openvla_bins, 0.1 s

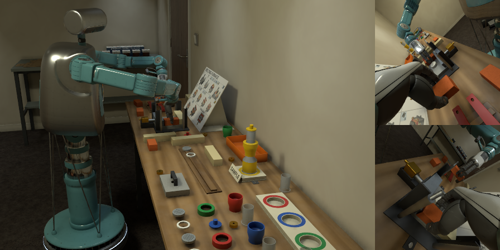R -90 -28 2081, 12 94 32, -23 -29 93, 39, tips 15 18 125, 21 72 126, 5 72 125. L -151 -158 2304, 1 95 32, -22 -31 92, 35, tips 15 -21 124, 21 -71 125, 4 -71 125. Base. Camera 699, -1 -95 -32

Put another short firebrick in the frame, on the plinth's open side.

128 128 128 128 128 128 118 128 126 128 128 130 128 128 130 128 128 128 128 128 128 128 53 128 128 128 128 128 128 128 128 128 128 128 128
